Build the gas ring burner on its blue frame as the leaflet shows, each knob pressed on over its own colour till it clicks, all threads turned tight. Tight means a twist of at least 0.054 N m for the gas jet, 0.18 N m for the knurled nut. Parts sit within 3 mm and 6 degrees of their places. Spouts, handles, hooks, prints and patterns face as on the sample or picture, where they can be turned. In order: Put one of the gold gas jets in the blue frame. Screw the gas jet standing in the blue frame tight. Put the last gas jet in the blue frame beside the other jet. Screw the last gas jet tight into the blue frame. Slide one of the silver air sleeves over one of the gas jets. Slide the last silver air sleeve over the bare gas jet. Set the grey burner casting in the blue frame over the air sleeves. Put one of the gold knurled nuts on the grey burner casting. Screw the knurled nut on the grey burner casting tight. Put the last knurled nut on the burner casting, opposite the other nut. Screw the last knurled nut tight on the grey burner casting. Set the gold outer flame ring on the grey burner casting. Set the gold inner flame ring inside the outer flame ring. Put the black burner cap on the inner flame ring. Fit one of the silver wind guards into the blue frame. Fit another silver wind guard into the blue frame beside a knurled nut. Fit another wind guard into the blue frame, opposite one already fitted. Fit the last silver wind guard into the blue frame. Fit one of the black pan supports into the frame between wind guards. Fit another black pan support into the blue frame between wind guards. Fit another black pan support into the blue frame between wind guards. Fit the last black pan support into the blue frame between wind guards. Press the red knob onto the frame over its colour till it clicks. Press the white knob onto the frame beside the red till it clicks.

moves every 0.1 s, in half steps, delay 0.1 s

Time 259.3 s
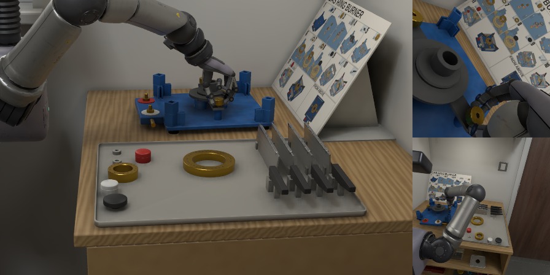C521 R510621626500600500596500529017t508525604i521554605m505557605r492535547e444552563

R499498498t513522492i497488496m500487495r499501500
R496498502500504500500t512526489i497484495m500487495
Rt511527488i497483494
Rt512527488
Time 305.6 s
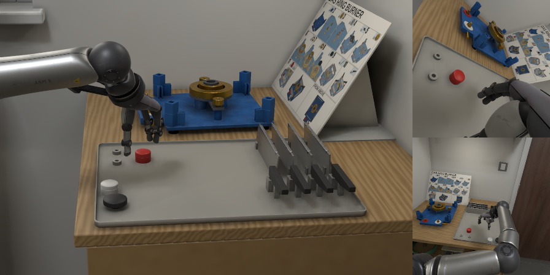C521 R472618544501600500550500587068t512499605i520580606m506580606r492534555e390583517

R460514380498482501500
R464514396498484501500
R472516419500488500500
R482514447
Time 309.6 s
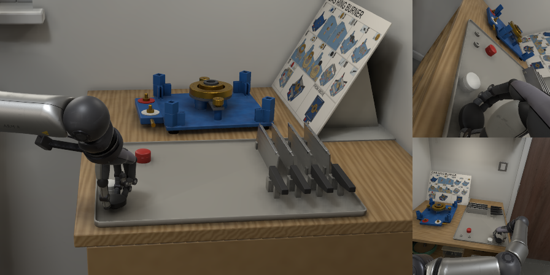C521 R464632519500600500538500592034t513514605i520562605m506562605r492534553e387588516

R501472502r500500498
R499460503r500500498
R499456503
R499466503r500500498
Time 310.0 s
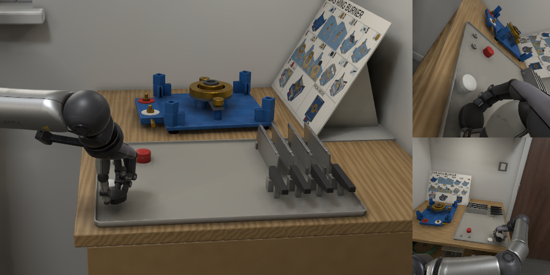C521 R464628519500600500538500592034t513515604i520561606m506561606r492534550e387587516

hold
hold
Rr500501499
hold
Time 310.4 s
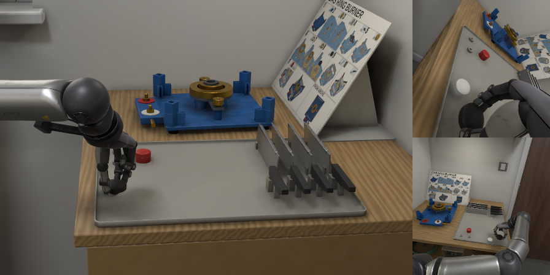C521 R464625519500600500538500592034t513514604i520561606m506561606r492534548e387586516

hold
Rt500515497r500501499 B501498503
B502493513
B504485528
B507476543
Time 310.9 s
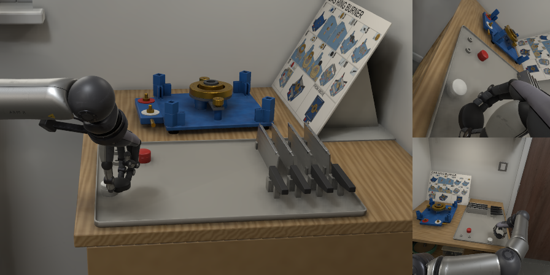C521 R469624522500600500535500594034t513515604i520561606m506561606r492536547e393586515

B509469555
B511465564
B512462571
R498496505500500500500 B513460575
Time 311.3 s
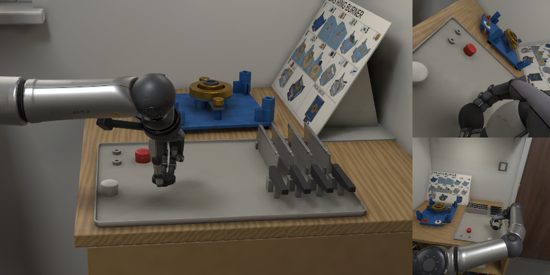C521 R491625532500600500517500598034t513515604i520561606m506561606r492536547e417586512

B513459575
B512461572
B511464566
B509469557
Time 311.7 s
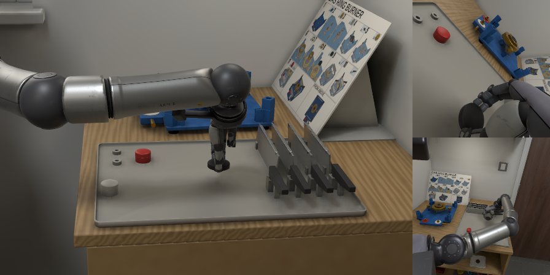C521 R514625550500600500496500600034t513515604i520561606m506561606r492536547e446586515

B507476545
B505484531
R496496502 B503491516
hold
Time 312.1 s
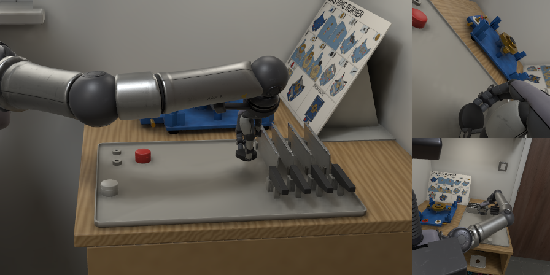C521 R524625560500600500487500599034t513515604i520561606m506561606r492536547e458586518

hold
hold
hold
hold
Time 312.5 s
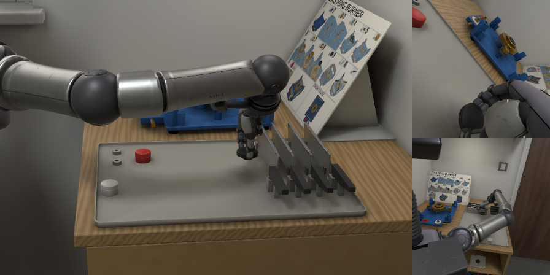C521 R524625560500600500486500599034t513515604i520561606m506561606r492536547e459586518

R495494515500506500500
R491488534500512500500
R485480561500522500500
R481476584500532500500
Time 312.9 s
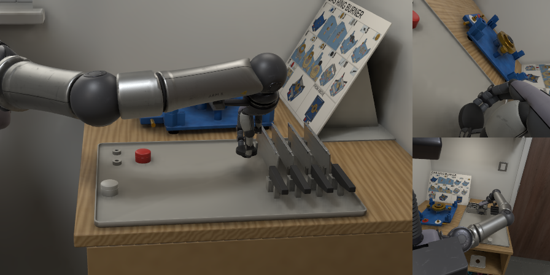C521 R523624563500600500490500600034t513515604i520561606m506561606r492536547e459587518

R477470605500540500500
R475466619500546500500
R472464627502548499500
R470462630502550499500
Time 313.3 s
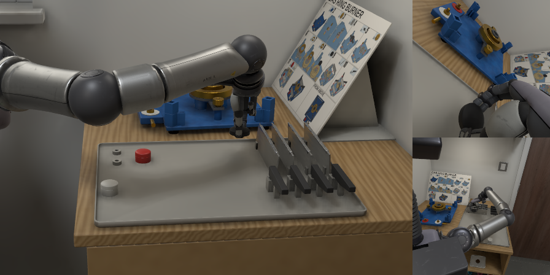C521 R519619583500600499517501599034t513515604i520561606m506561606r492536547e458585518

R470462630502550499500
R471462632502550499500
R471464632502550499500
R469464633502550499500
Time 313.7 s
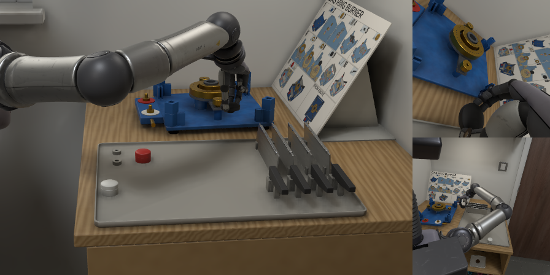C521 R516613602500600499541500591034t513515604i520561606m506561606r492536547e461579522

R469464631500550500500e523424586
R470464630500550500500
R470464630503550501500
R472466627502550499500
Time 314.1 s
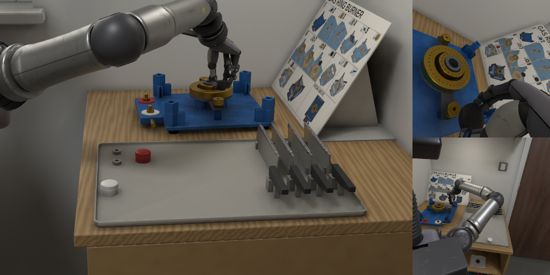C521 R511608624500600499565501576034t513515604i520561606m506561606r492536547e465566536

R473480616502546499500
R477498599502540499500
R485520572502528499500
R490532543502518499500t502515497m499491497r500501499e504500550
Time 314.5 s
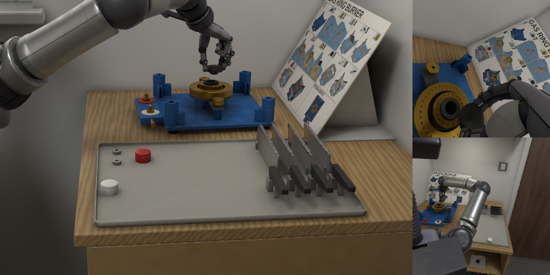C521 R507606644500600500583500555034t513515604i520561606m506561606r492536547e465554559

R493528520
R495514509
hold
hold
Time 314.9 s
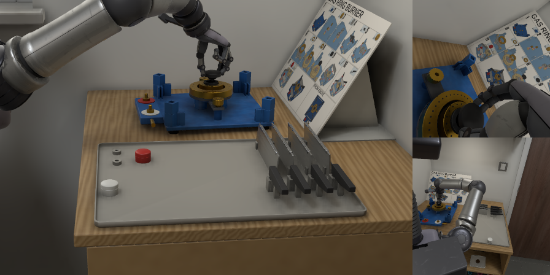C521 R507610647500600500585500552034t514515604i520561606m505561605r492536546e465555562

hold
hold
Rt499515497
R497498499
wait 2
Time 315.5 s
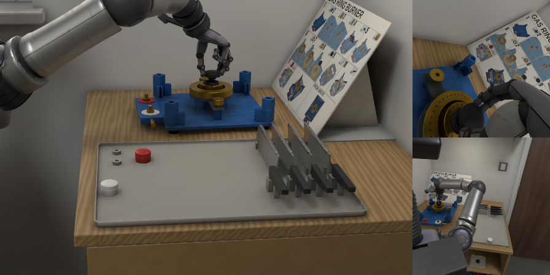C521 R506610647500600500585500552034t513515604i520561606m505561605r492536546e466555562

hold
R494500502
R493504503
R493506505
R496508502
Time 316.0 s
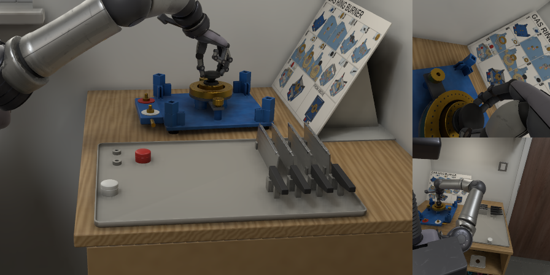C521 R506610647500600500585500552034t513515604i520561606m505561605r492536546e466555562

R496508502
R498510501
R498512501
R498512501
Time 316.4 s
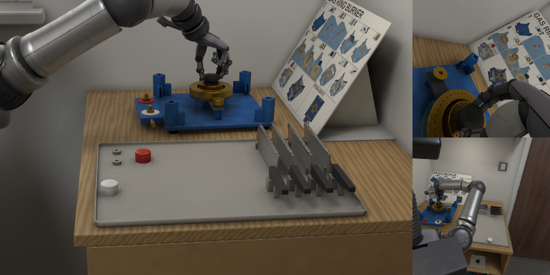C521 R506612647500600500585500552034t513515604i520561606m505561605r492536546e466555562

hold
hold
hold
Rt500511499i500494499m500494499
Rt500504500i500498500m500498500
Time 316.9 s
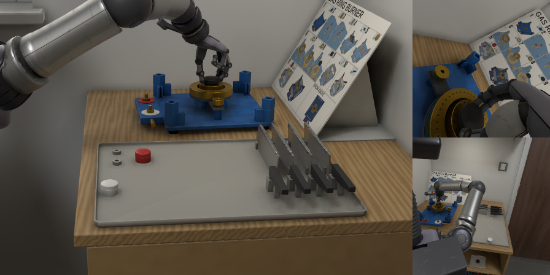C521 R506613647500600500585500552034t513514604i520561606m505561605r492536546e466555563

R498498501t500499500i500501500m500501500
Rt500498500i500502500m500502500
Rt500497500i500504500m500503500
Rt500496500i500504500m500504500
Rt500494500i500508500m500508500r500499504
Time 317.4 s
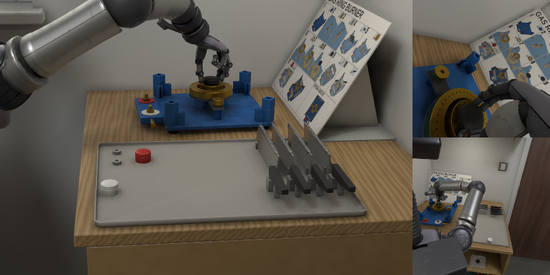C521 R506613647500600500585500552041t513511605i520564606m505564606r492536546e466555563

Rt500496500r500497505
Rt500498500r500498506
R496496502r500499505
R496484502
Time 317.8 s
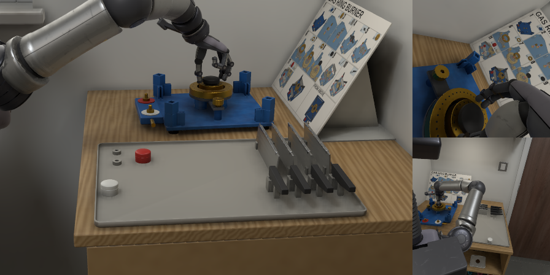C521 R506613647500600500585500552052t513507605i520571606m505571606r492534552e466555563

R497466499r500500502
R506448489500502500500t500501500
R518436475500504500500r500500501
R537450449500508500500
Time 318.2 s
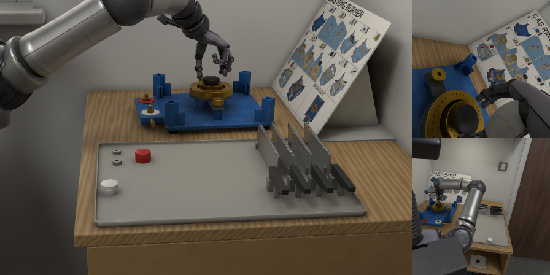C521 R507608646500600500585500552052t513507605i520571606m505571606r492534555e465554561

R556474428500512500500e503512451
R572500409498516501500e508524442
R581512398498518501500e509532440
R585516392499518498500
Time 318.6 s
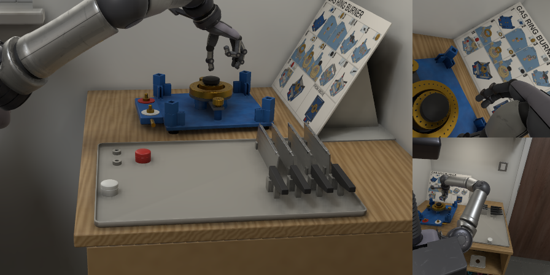C521 R515604636500600500588500547051t513507605i520571606m505571606r492534555e465555555

R584518390499518498500
R584518390499518498500
R585518392500520500500
R585518392500520500500e506532467
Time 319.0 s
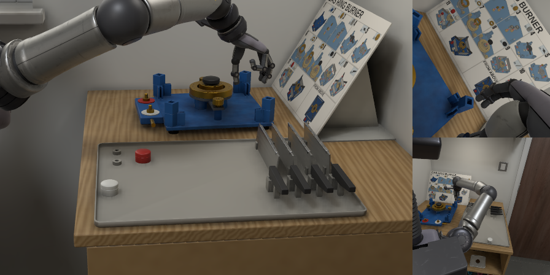C521 R531607615500600500593500536051t513507605i520571606m505571606r492534555e466561544

R585518392498520501500e506534473
R584518390497518499500
R584516390497518499500
R582516396499518498500
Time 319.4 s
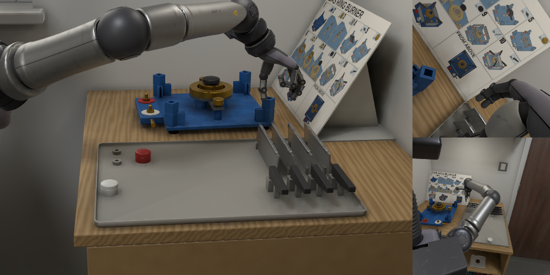C521 R545611597499600500597501525051t513507605i520571606m505571606r492534555e467567540

R577514400499518498500
R564514416499516498500
R551514435499512498500
R531510461
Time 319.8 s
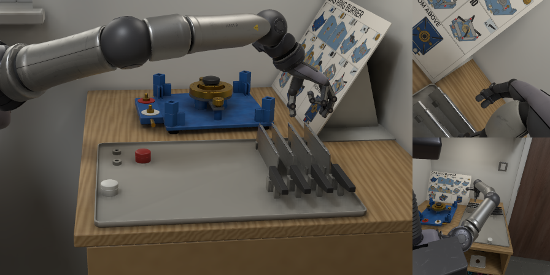C521 R558613581500600500599501516051t513507605i520571606m505571606r492534555e469570542

R514504481
hold
hold
hold
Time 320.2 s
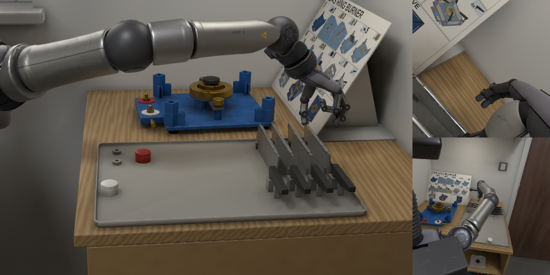C521 R561615577500600499599500514051t513507605i520571606m505571606r492534555e469571542

R497502503500502500500t500502500i500499500m500497500
R495506504t500510500i500490500m500489500
R493512505t500511500i500489500m500488500
R493516505500502500500t500511500i500489500m500488500
R494522502i500493500
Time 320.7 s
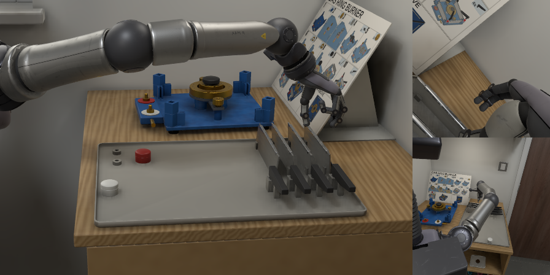C521 R561616577500600500599500513032t513516605i520562606m505561606r492534555e469571542

R496526502i500494499m500496499
R498530501t500500499i500497499
R498530501t500505499i499496499m500497499r500500499
R496524502t500503500i500499500m501500500r499500500e502514495
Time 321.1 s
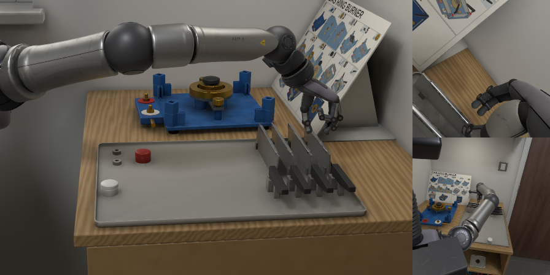C521 R560621578500600500599500512022t513521604i520555605m505555605r492534555e470572542

R496516502t500504499i500499500m500498499r500500499
Rt499500500i500501500m500501500r500500501
R498502501t500499500
hold
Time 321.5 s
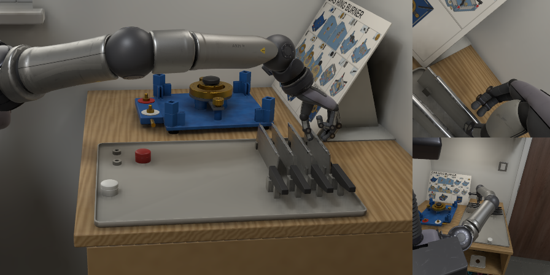C521 R560624578500600500599500512017t513524604i520554605m505554605r492534555e470574541

hold
hold
R498500501t500504500i500497500m500496500
hold
Rt500504500i500497500m500496500
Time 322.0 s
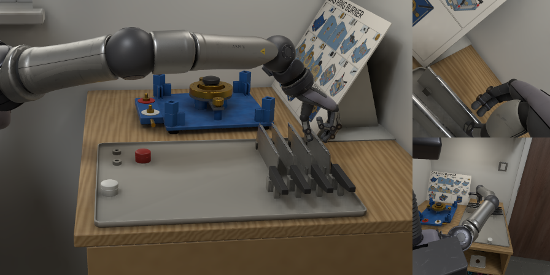C521 R560624578500600500599500512015t513525604i520553605m505553605r492534556e470574541

Rt500503500i500496500m500496500
Rt500503500m500496500
Rt500503500i500496500m500496500
Rt500503500i500496500m500496500
